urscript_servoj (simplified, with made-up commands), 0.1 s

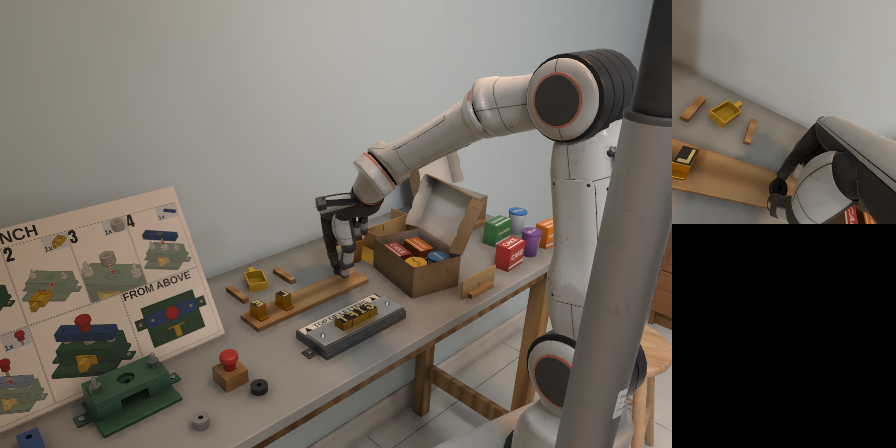R joints -7 5 118 -26 24 21, 632 62 63, 1 -1 -100, 100 -8 1, 11, tips 21 42 176, 22 86 178, 9 63 89, -14 60 80, -31 60 72. Torso joints 377. Base. Camera -329 593 649, 80 -44 -41, -48 -88 0
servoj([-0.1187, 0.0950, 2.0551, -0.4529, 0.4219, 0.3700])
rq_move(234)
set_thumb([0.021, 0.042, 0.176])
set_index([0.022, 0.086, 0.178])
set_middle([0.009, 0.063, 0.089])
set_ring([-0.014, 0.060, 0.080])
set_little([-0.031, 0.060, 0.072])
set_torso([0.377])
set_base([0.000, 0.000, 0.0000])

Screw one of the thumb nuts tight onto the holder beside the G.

servoj([-0.0642, 0.0233, 2.1379, -0.1312, 0.3848, -0.0517])
rq_move(255)
set_thumb([0.023, 0.058, 0.172])
set_index([0.025, 0.071, 0.173])
set_ring([-0.014, 0.061, 0.080])
set_base([0.000, 0.000, -0.0001])
